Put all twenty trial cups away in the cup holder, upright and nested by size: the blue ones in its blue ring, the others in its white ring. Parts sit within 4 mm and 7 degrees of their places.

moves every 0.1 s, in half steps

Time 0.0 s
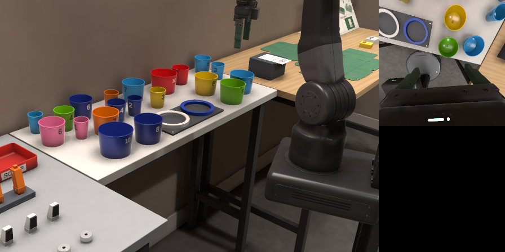C525 R551611662500600500532500595110e583514584

R500498497
B502500495
B508501482
R500500500 B516503465
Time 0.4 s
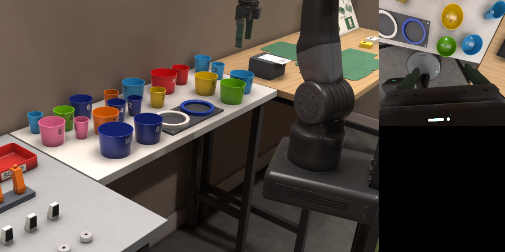C525 R553610665500600500536500593110e582514585

B523504450
B527504440
B528504436
B528503437
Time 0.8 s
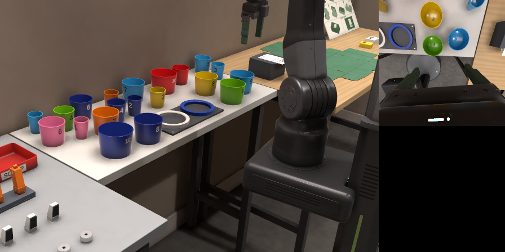C525 R562611676500600500552500585110e577514592

B525503443
B520503455
B513502471
R501498496 B506501487
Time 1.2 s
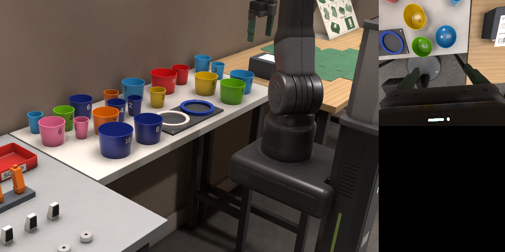C525 R569611683500600500562500579110e573514599

hold
hold
hold
hold
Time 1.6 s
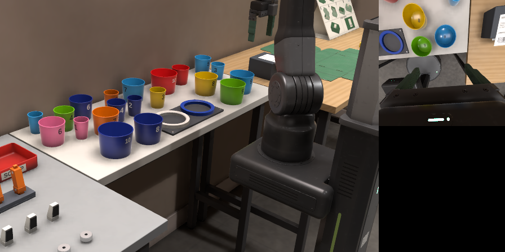C525 R569611683500600500562500579110e573514599

R477498498501500501460
R452498499503500503460
R428500499504500504460
R412502501
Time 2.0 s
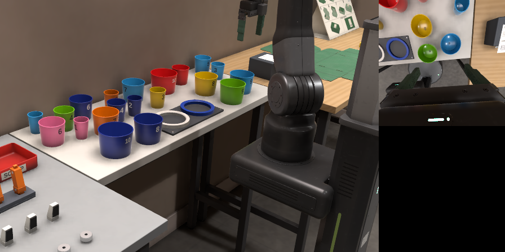C525 R557611683498600502562500579098e571514599

R401502501502500504500
R395504502503500506473
R395508502503500506500
R395510502503500506500
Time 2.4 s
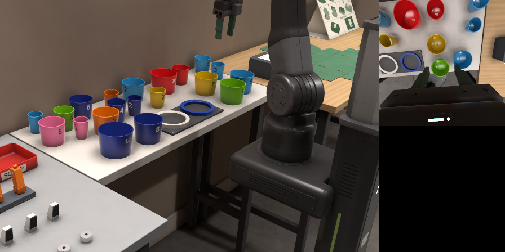C525 R535612684496600503562500578060e564515601

R395514502503500506500
R397518500503498506500
R398524502503498506500
R401530501505500507500
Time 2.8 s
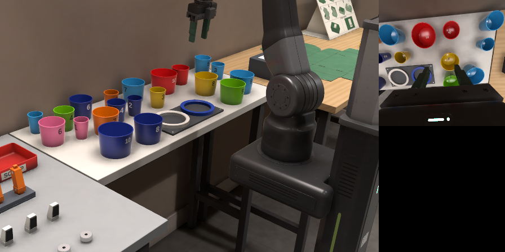C525 R512617685492600506561500579060e555519606

R405540500
R408548500504500504500
R417560502504500504500
R429570500503500506500
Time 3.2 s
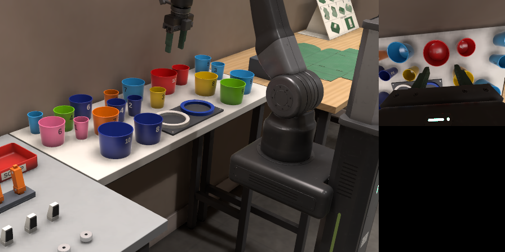C525 R492629686490599508562500579060e543525611

R450576501503500506500
R467574500
R484560499
R496542499
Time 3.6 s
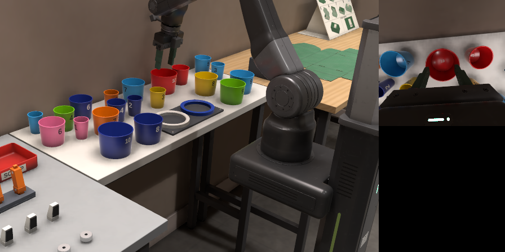C525 R486644686488599509562500579060e534531617

R501520499
hold
hold
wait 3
R503498497
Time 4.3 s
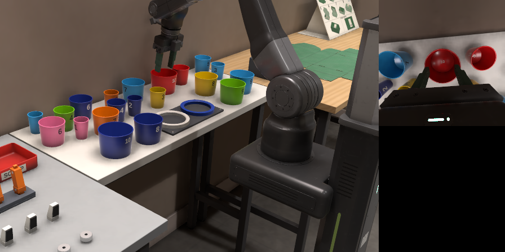C525 R486646686488599509562500579060e533532618

hold
hold
hold
R501516501
R503534503
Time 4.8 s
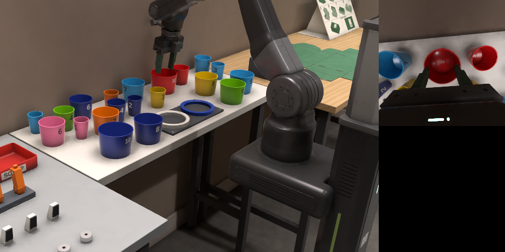C525 R486648686488599509562500579060e533533618

R501538501
R501530499
R503518497
R501504499
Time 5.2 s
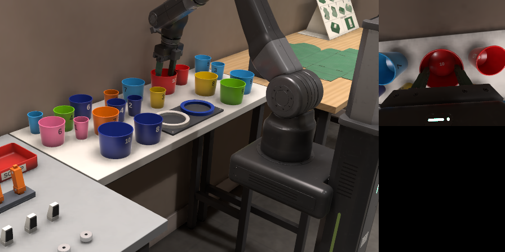C525 R486654686488599509562500579060e530536621

hold
hold
R501498499501500501512
hold
R501498499500500500500
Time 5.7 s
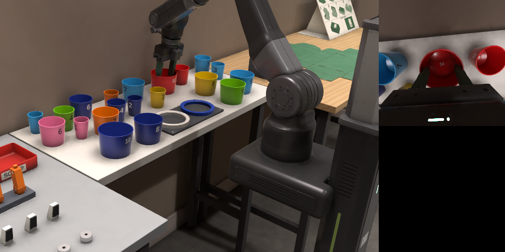C525 R486654686488599510562500579060e531535620

hold
R500494497
R501478496
R502456489
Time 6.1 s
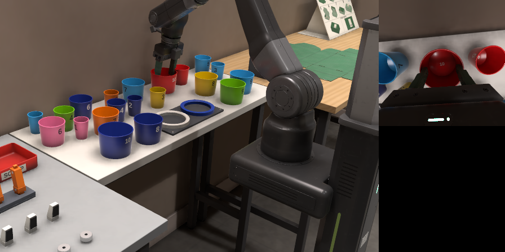C525 R486652686488599510562500579068e531535620

R506438470
R508432447
R511440426
R515454410
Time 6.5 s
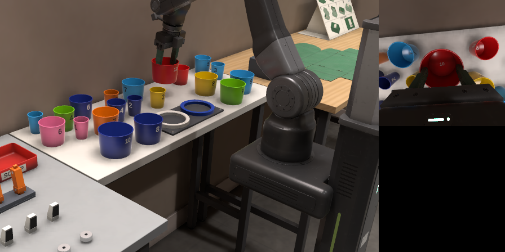C525 R488639676488599510562500579068e538526609

R514470402
R515480397
R515488397
R517492396
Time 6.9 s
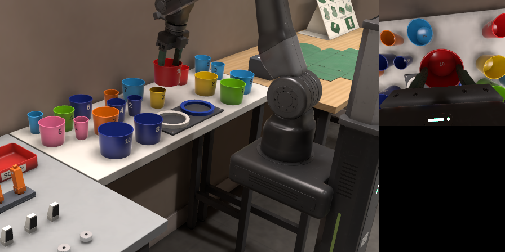C525 R491634654488599510562500579068e546518595

R517498396
R517504396
R517510399
R517518402
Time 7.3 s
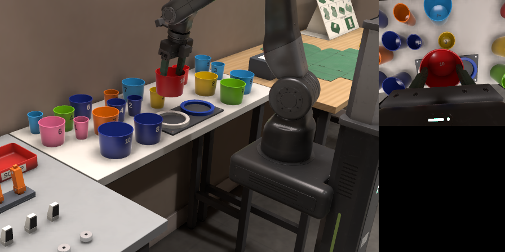C525 R494635631488599510562499579068e554514583

R513530415
R511540432
R507542457
R503534479
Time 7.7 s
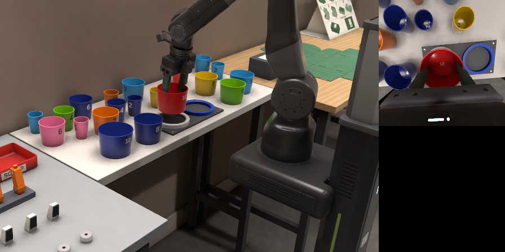C525 R496643616488599510562499579068e553514579

R503520494
hold
hold
R500498500
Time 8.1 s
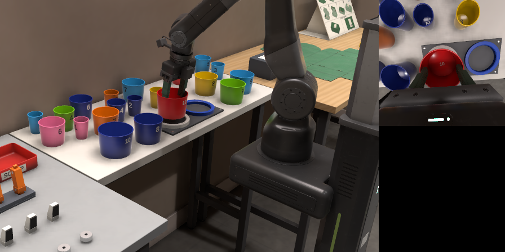C525 R496645616488599510562500579068e551514580

hold
hold
hold
R500500500
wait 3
R503512500
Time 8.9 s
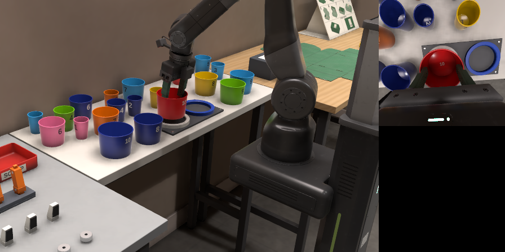C525 R496646616488599510562500579068e550514580

R504526501
R504530501
R503524500
R501512499
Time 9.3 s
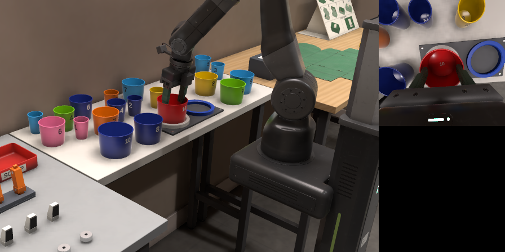C525 R496651616488599510562500579068e545516581

hold
hold
R501500501500500500497
hold
hold
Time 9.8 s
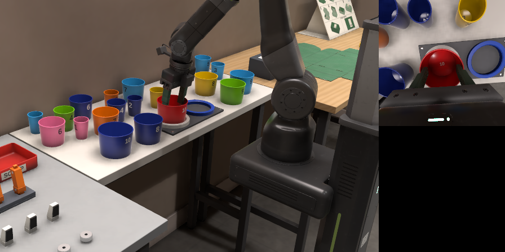C525 R496652616488599510561500579065e545516581

R501500499500500500497
hold
hold
R501494501
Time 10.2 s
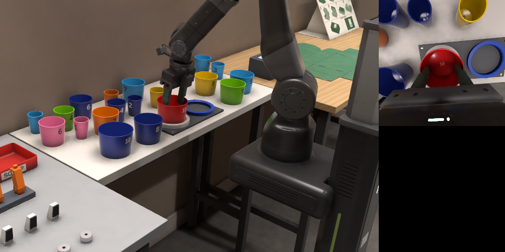C525 R496652616488599510561500579062e545516581

R501474501
R500452497
R494440489500500500497
R485442475
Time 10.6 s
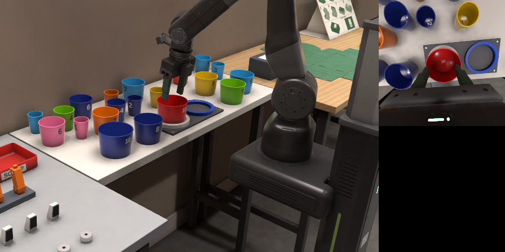C525 R495642614488599510562500579062e553514579

R465462449
R449484426
R440498412
R437502409
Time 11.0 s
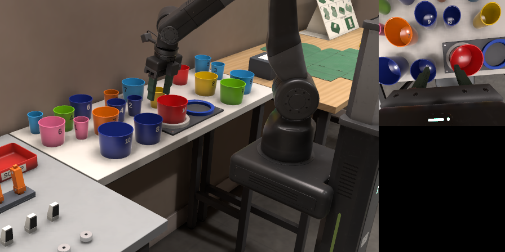C525 R484638598488599510562499579059e553513573

R437504409
R438506408
R437508406
R438512408
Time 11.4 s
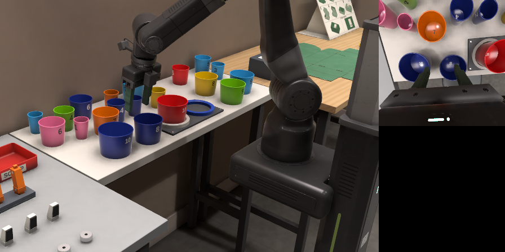C525 R470640578489599510562499579059e544516567

R443516415
R449520426
R462524446
R477526468
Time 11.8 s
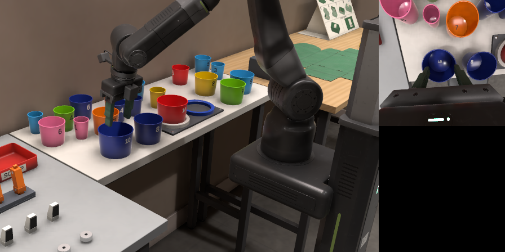C525 R460644564488599510562499579059e533521559

R492516488
R500504497
hold
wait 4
R503498503
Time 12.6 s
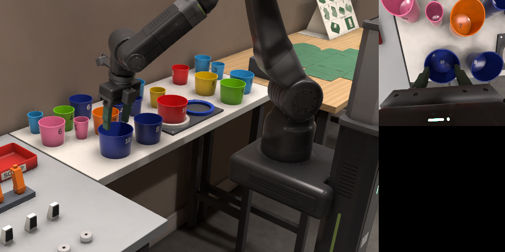C525 R459646563488599510562500579059e531522558

hold
hold
hold
R501518501
R501534501
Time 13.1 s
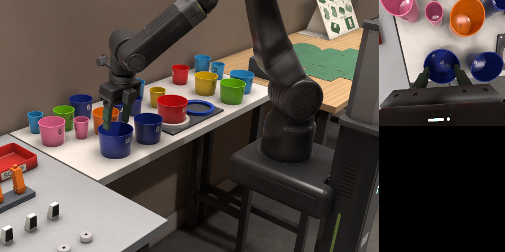C525 R459647563488599510562500579059e530523558

R503538500
R503530500
R501518501
hold
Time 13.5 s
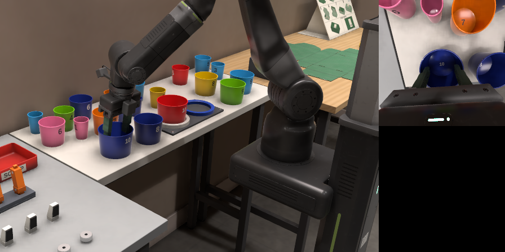C525 R459654563488599510562499579059e526526557

hold
hold
R503498500499500501513
hold
hold
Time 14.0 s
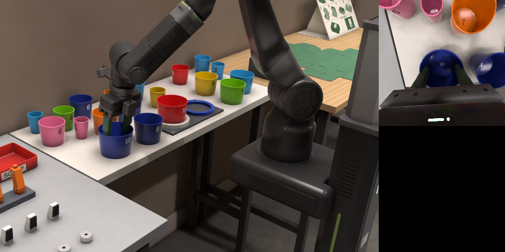C525 R459654563488599509562500579069e526525557

hold
R500486500
R500464500
R504438504
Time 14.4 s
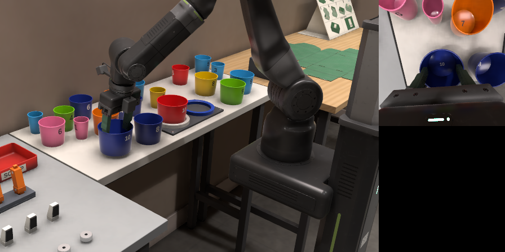C525 R459651563488599509562500579069e528524557

R510416512
R522410529
R536420549
R550440567
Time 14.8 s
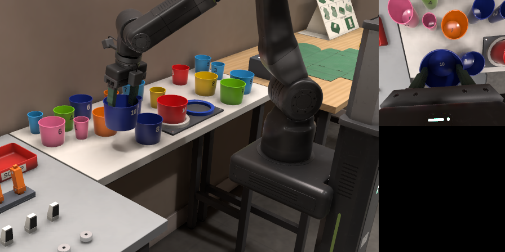C525 R464633569487599509562501579069e543517563

R559460581
R562478587
R565490589
R565496589
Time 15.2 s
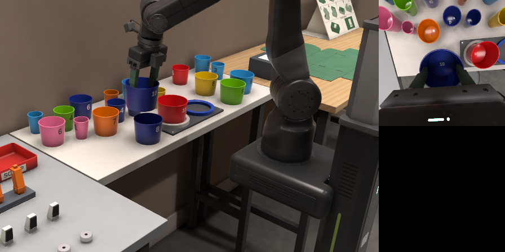C525 R477627587487599509561501579069e556513570

R565498589
R565500589
R566500591
R566500591
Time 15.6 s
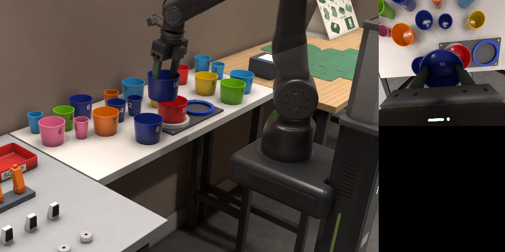C525 R491627606487599509561501579069e565511574

R565500589
R565502589
R563504591
R562516589
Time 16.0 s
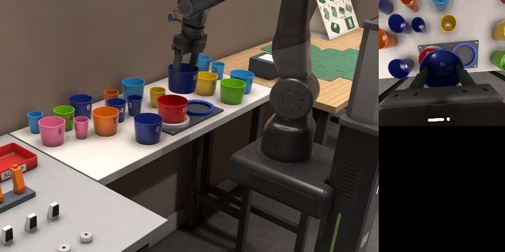C525 R505627626487599508561501579069e569511577

R559532584
R551550571
R536566552
R523568532
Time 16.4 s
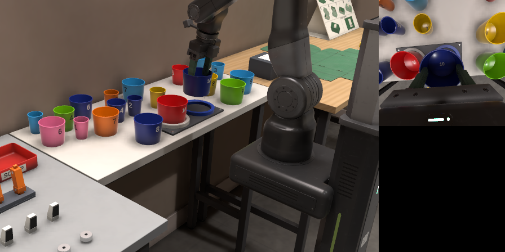C525 R516637641487599508562501579069e562512585

R511556515
R504534504
R503514500
hold
